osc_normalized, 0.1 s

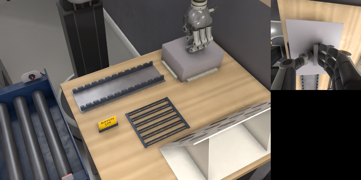R 519 306 955, 10 0 -100, 99 -3 10, 20, tips 0 -24 175, 30 19 178, 0 19 178, -30 19 178. Base. Camera 1222 -352 1714, -58 30 -75, 47 88 -1

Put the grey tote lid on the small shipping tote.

[-0.001, -0.003, 0.018, 0.000, 0.000, 0.000, 0.73, 0.000, 0.000, 0.000, 0.000, 0.000, 0.000, 0.000, 0.000, 0.000, 0.000, 0.000, 0.000, 0.000, 0.000, 0.000]
